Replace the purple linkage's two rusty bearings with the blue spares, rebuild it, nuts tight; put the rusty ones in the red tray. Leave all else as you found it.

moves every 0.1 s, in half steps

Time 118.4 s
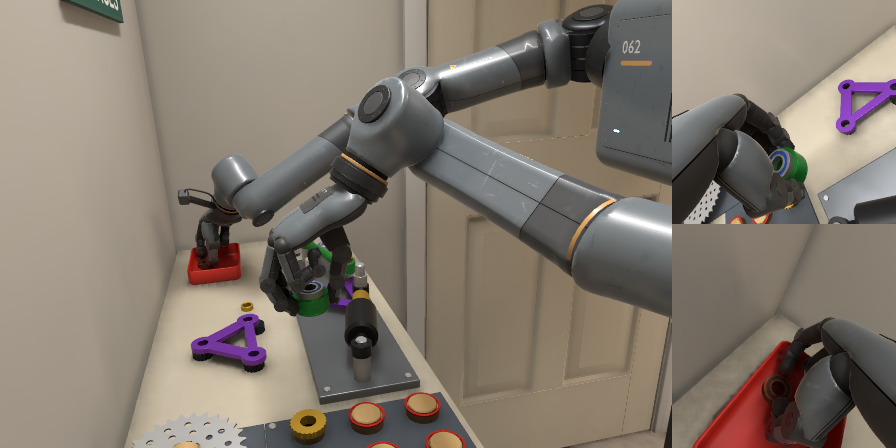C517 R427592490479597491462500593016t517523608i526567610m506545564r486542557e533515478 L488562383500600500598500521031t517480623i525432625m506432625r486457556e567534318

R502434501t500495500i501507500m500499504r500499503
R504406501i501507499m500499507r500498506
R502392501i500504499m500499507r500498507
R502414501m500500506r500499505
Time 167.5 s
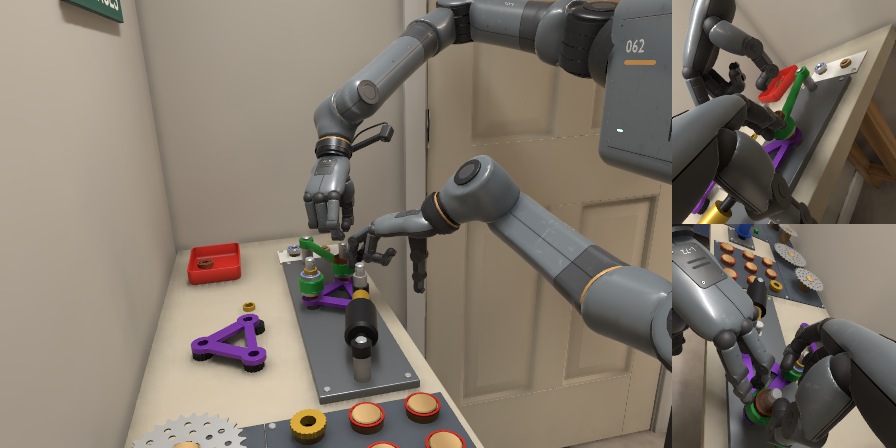C517 R497569451511599495461500408017t517523607i526570609m506544575r487541567e561480524 L516580443475596513585528456096t517513622i529396624m506397625r487460567e576555340

Lm500487498
Li501492497
Lm500486498
R494518504 Lm500486497
R494542506 Li501493497m500486497
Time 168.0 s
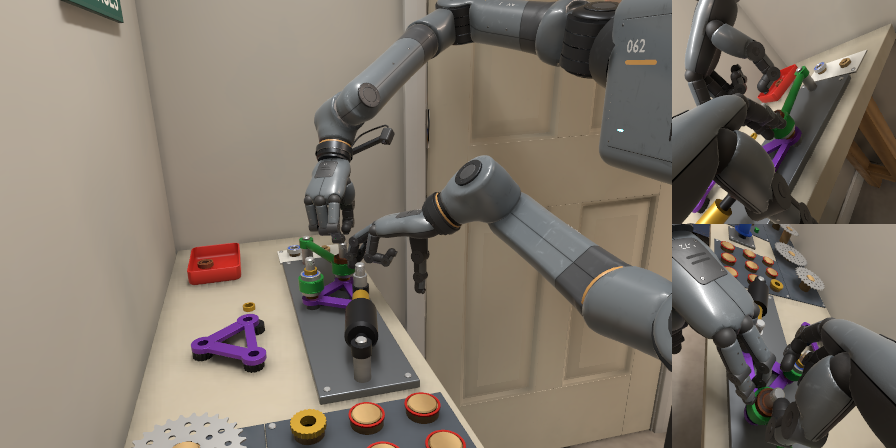C517 R497571451511599496461500408017t517523607i526570609m506544575r487541567e561480523 L516581442475596513585528456096t517513622i529394623m506395625r487460567e576555340

R493552508 Lm500486497
R494544506 Lm500485497
R494532504e488506492
R495526503
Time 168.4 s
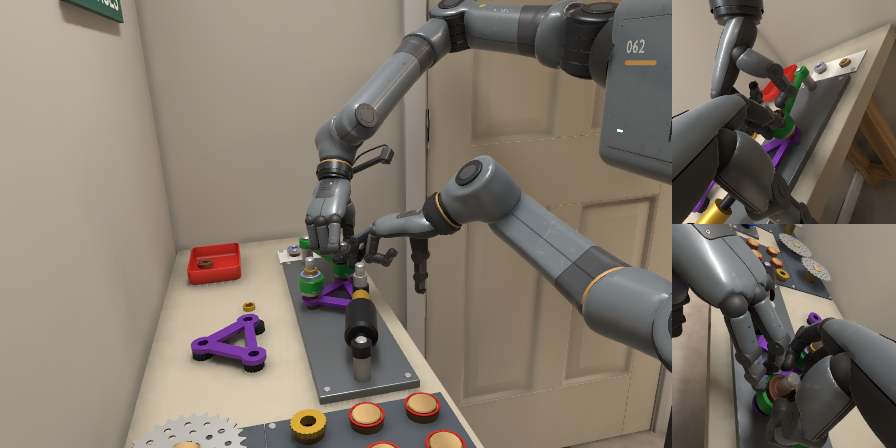C517 R497579452511599496461500408017t517523607i526570609m506544575r487541567e558483522 L516581442475596513585528456096t517513622i529393623m506395625r487460567e576556340

R495520503 Lm500484496
hold
hold
Rt501500501 Lm500484496
Li501495498m500483496
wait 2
Lm500483495
Lm500482495
Ri500498500
Ri500495500
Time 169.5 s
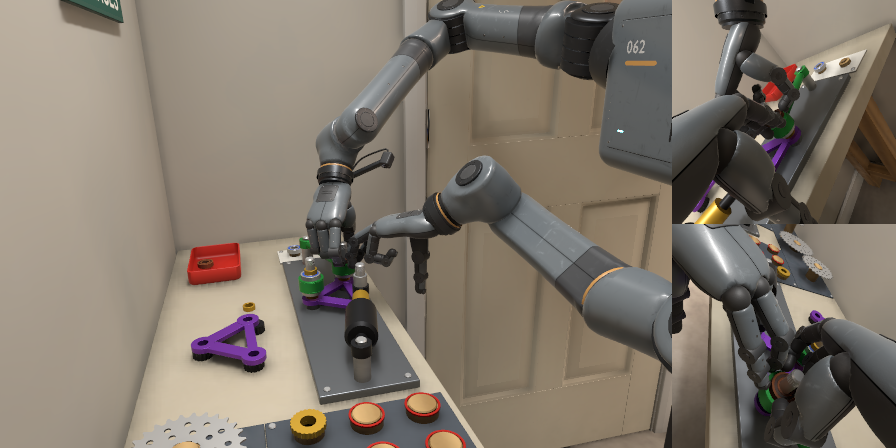C517 R497580452511599496461500408017t517523608i526569609m506544575r487541567e557484522 L516581442475596513585528456096t517513622i529393623m506394625r487460567e576556340

Li500496498m500482495
hold
R494506504t501510497i500492496m500500499r500500499
Rt502521492i499483490m500500497r500500497 Li500497499m500481495
Rt504530486i498476483
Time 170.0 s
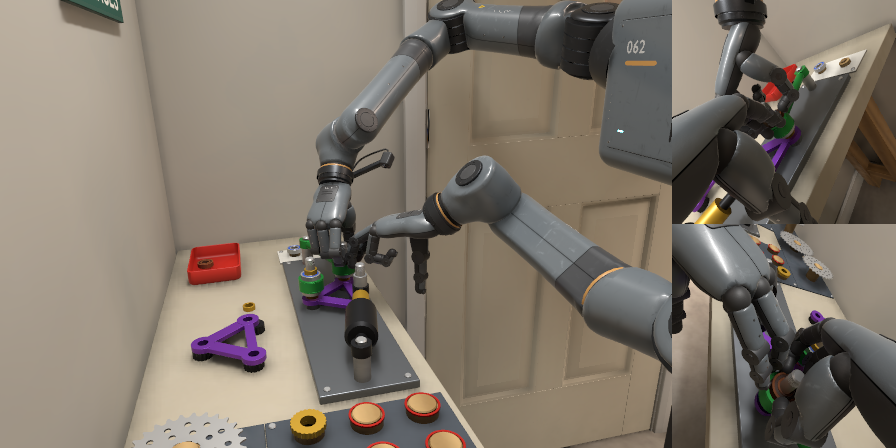C517 R497580452511599496461500408014t517524607i526566609m506544574r487541566e557484522 L516581442475596513585528456096t517513622i529392623m506394625r487460567e576556340

Rm500500497r500500497 Li500498499
Rt504530486i498474483m500500497r500500497 Li500498499
Rm500500497r500500497 Lm500480494
Rm500500497r500500497
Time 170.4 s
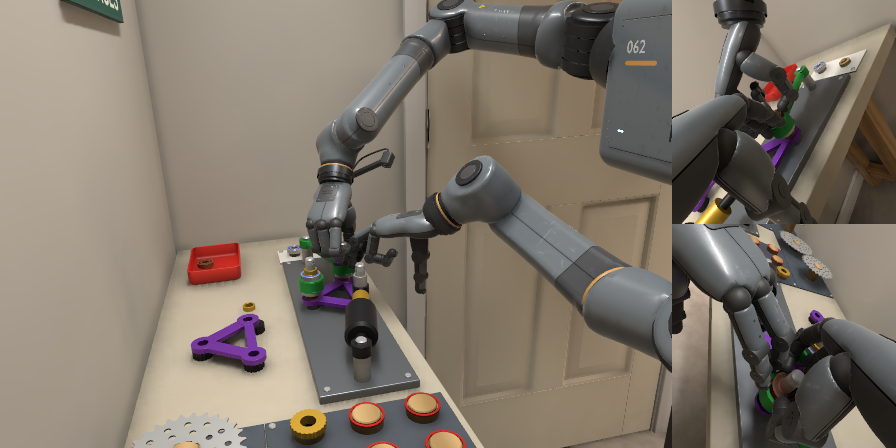C517 R497580452511599496461500408014t517525608i526566609m506544570r487541562e557484522 L516581442475596513585528456096t517513622i529392622m506394625r487460567e576556340

Li500499499
Rm500500497r500501497 Li500499500
Li500500499
R492504504i498473482m500500497r500501498 Li500502500
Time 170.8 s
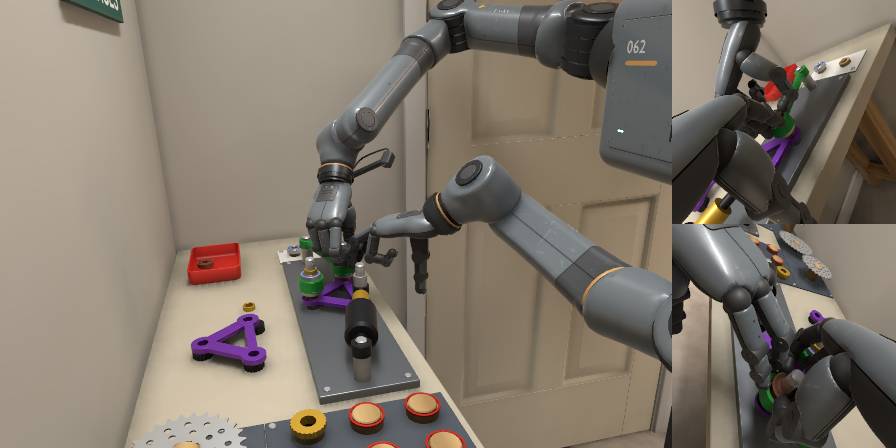C517 R497580452511599496461500408014t517525608i526566610m506544566r487542558e558484522 L516581442475596513585528456096t517513622i529393623m506394625r487460567e576556340

R492500504 Li500503501m500479494
R492498504500504500500 Li499507503
R492496504500510500500i498473481m500501498r500501499 Li499509503
R492494504498518499500 Li499508502
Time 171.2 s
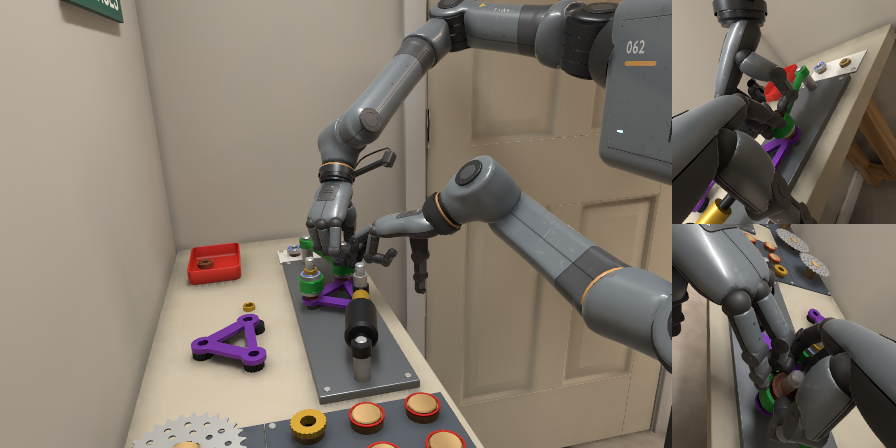C517 R497580452511599496457501409013t515525609i526566610m506544564r487542557e558483522 L516581442475596513585528456096t517513622i529395623m506395625r487460567e576556340

R492494506498528499500 Li499509502
R491492508500532500500 Li499510503m500477493
R489492507499532502500 Li499511503m500476493
R489492507499526502500t509528484i498473480 Li499513503
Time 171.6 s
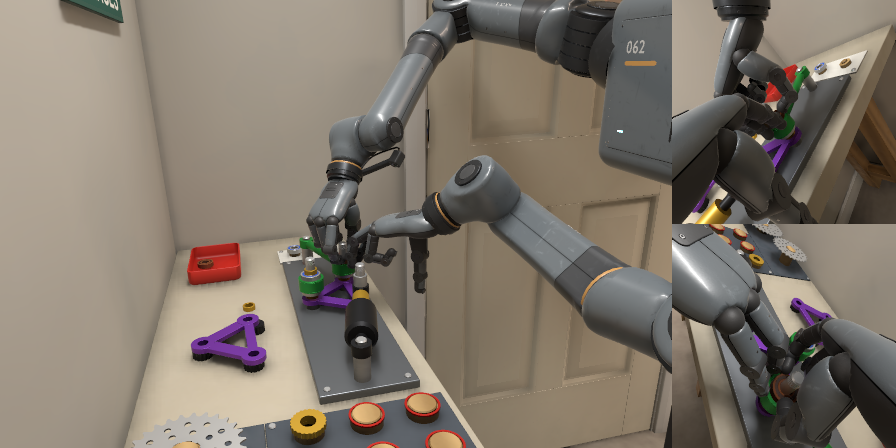C517 R498579452510599493439501421013t513526609i526566610m506545563r486543557e560478522 L516581442475596514585528456096t517513622i529395624m506395625r487460567e576556340

R489494507497518501500e512496508 Li499514503m500476492
R489492507497500501500e508502507 Lm500475492
R489492507500482500500e499506502
R488490504500472500500 Lm500474492
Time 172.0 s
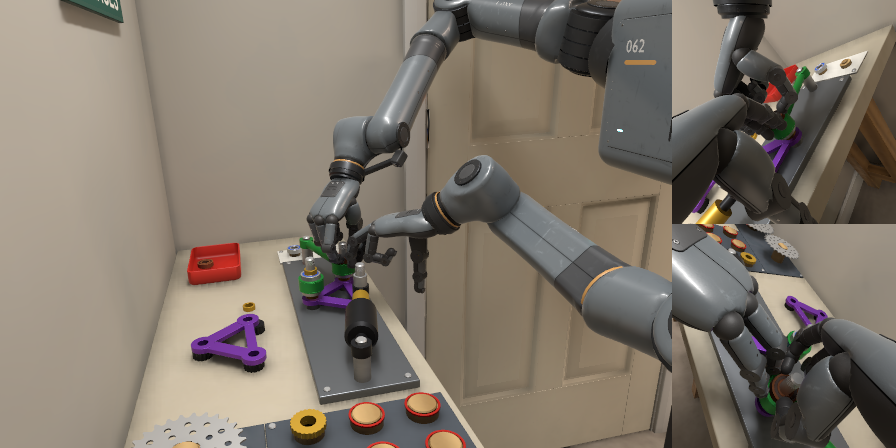C517 R498579452510599493439501421013t514527609i526566611m506545563r486543557e560478523 L516580442475596514585528456096t517513622i529396624m506396625r487460567e576555340

R489488503499468502500 Lm500473491
R491486503497468501500
R491488503498472499500t508529482 Lm500472491
R491494503500482500500 L490514505496502494500
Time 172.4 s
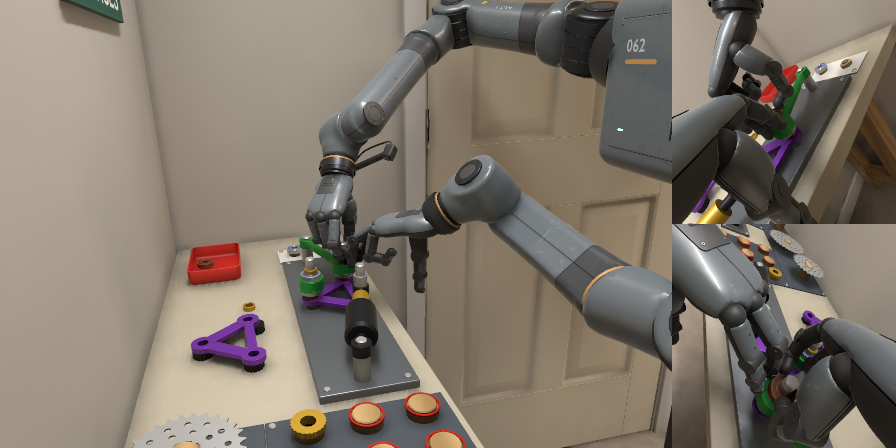C517 R497577452511599495458501409013t515526610i526566611m506545563r486543557e559482523 L516580442475596514585529456096t517513622i529397624m506395625r487460567e576555340

R492498504500492500500 Lm500472490
Lm500472490
R492500504498498499500
hold
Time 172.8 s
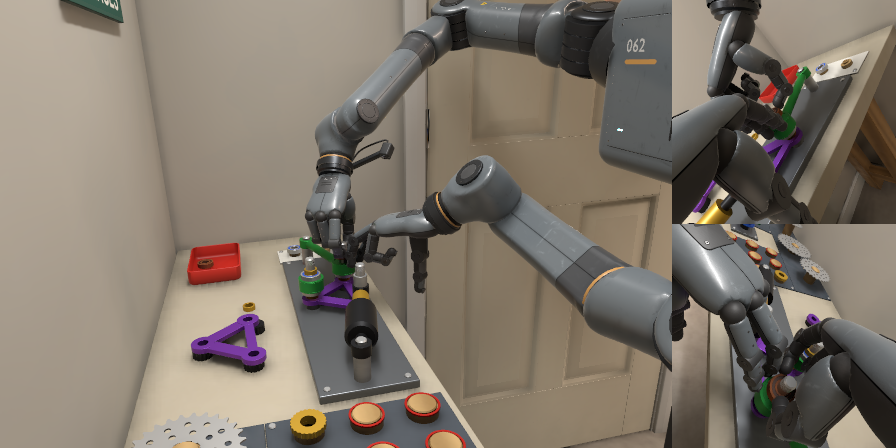C517 R497576452511599496461501408013t517526610i526566611m506545563r486543557e559482523 L516580442474596514585529456096t517513622i529398624m506394625r487460567e576555340

Lm500472489
Lm500471489
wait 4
Lm500470488
hold
hold
L489514507
hold
hold
hold
Lm500470487
Lm500469487
hold
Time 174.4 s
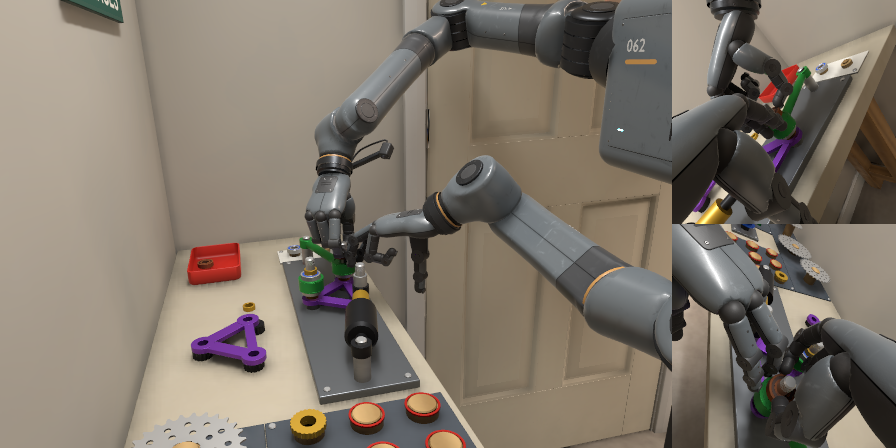C517 R497576452511599496461501408013t518526610i526566611m506545563r486543557e559482523 L516580442474596514585529457096t517513622i529397624m506393624r487460567e576555340

R495502503
hold
hold
hold
Lm500470488
hold
hold
hold
hold
hold
Lm500470489
hold
hold
Lm500471489
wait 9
Lm500472489
Rt505529481i498474481
hold
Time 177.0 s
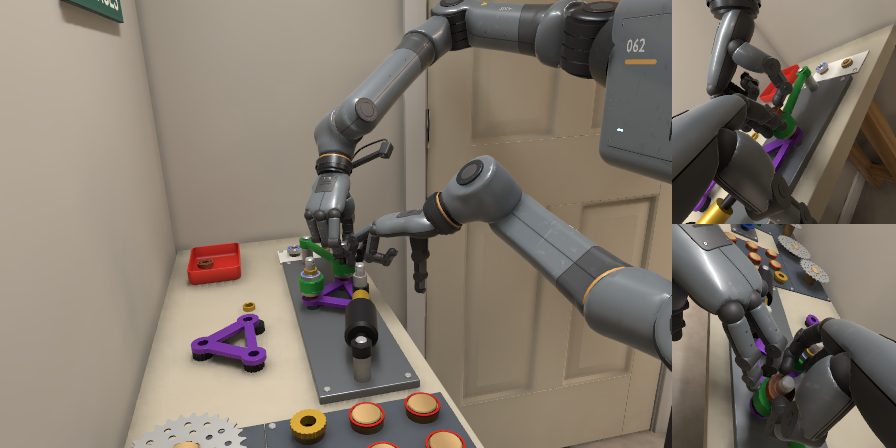C517 R497576452511599496461500408013t517526610i526566611m506545563r486543557e559482523 L516580442474596513585529457096t517513622i529397624m506393624r487460567e576555340

hold
Lm500472490
hold
hold
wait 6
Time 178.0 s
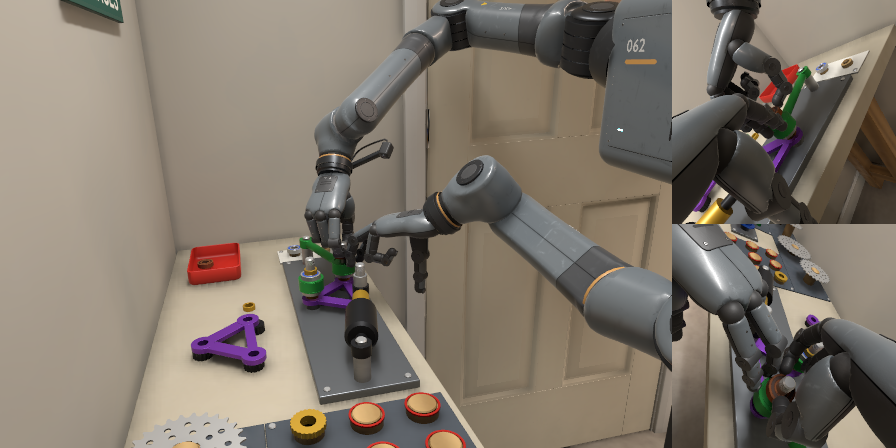C517 R497576452511599496461500408013t517526610i526566611m506545563r486543557e559482523 L516580442474596513585529457096t517513622i529398624m506393624r487460567e576555340

R495498503 L492510506
R497490503 L494504504m500473490
R497474503 L497498503i499506502
R497462503 L501490503i501490498
